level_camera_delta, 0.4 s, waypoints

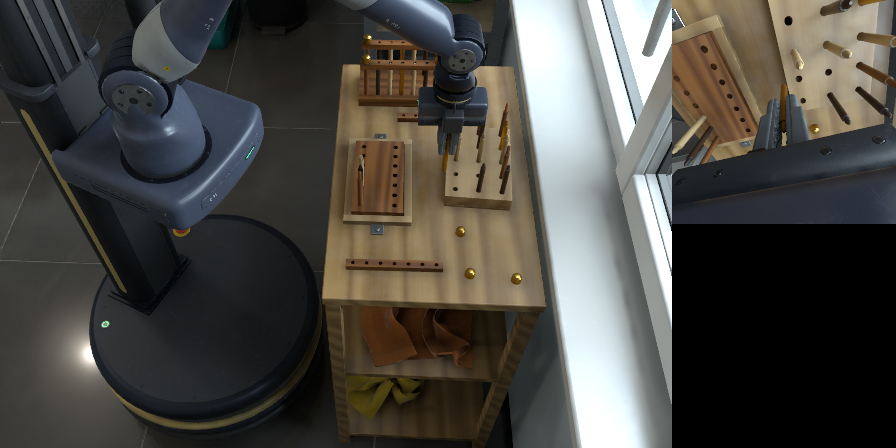R 163 886 825, 1 100 0, 100 -1 -6, 8. Base. Camera 992, -3 80 60, 100 4 0

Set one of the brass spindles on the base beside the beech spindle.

R406499508500499500492 B500500500
